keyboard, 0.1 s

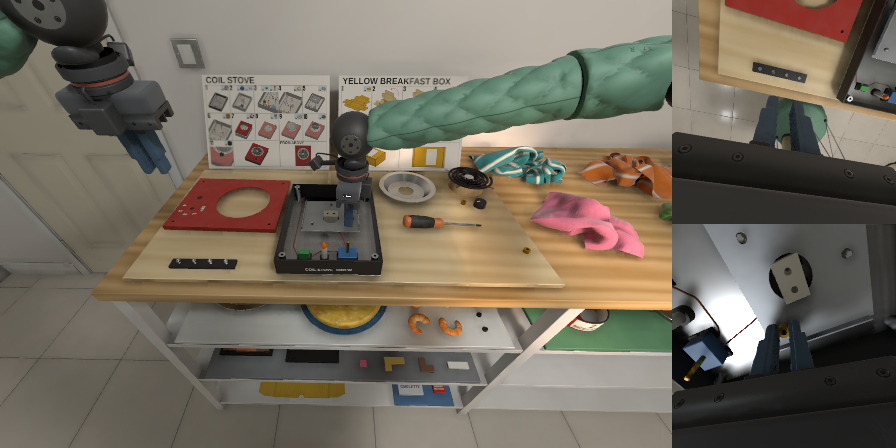R 33 419 496, 0 100 0, 19 0 98, 13. L -290 212 387, 0 99 14, 100 0 -2, 15. Base. Camera 476, 0 66 75, 100 0 0

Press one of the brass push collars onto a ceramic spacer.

R> f1 x13
